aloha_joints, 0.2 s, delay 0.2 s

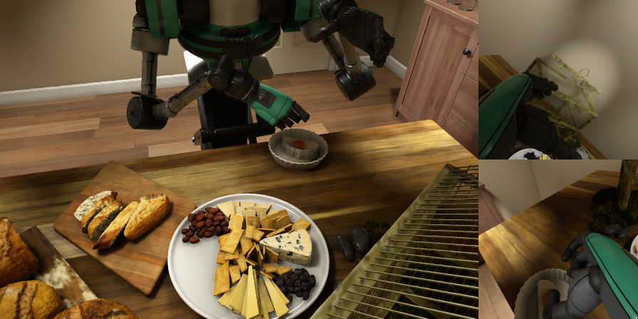R joints 36 15 -33 122 53 -78 42, 408 90 157, -35 62 -70, 87 49 0, 29, tips 16 16 107, 16 77 108, 6 44 74, -10 40 66, -22 39 60. L joints 49 26 -18 132 10 -73 110, 574 107 406, 68 -72 -13, -73 -68 -7, 96, tips 15 12 123, 21 -106 124, 4 -106 125, -13 -107 122, -28 -104 102. Torso joints 186. Camera 1155 -220 653, -76 17 -63, 22 98 0
[0.857, 0.447, -0.322, 2.300, 0.182, -1.281, 1.926, 1.00, 0.015, 0.012, 0.123, 0.021, -0.106, 0.124, 0.004, -0.106, 0.125, -0.013, -0.107, 0.122, -0.028, -0.104, 0.102, 0.628, 0.270, -0.572, 2.131, 0.933, -1.354, 0.729, 0.30, 0.016, 0.016, 0.107, 0.016, 0.077, 0.108, 0.006, 0.044, 0.074, -0.010, 0.040, 0.066, -0.022, 0.039, 0.060, 0.186]

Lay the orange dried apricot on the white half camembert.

done
